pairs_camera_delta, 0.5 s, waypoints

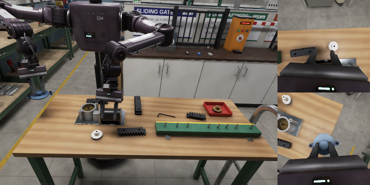R -491 -6 793, 10 95 28, -89 21 -40, 31. L -134 105 716, -9 97 20, -99 -11 7, 45. Base. Camera 587, 5 -84 -54

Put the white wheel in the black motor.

R: rotation rx=+0.1 ry=-0.5 rz=+0.0 grip=-31 | L: position x=-59 y=+33 z=+0 rotation rx=-1.6 ry=+6.8 rz=+4.0 | base forward=-1 left=+0 turn_left=+0.0
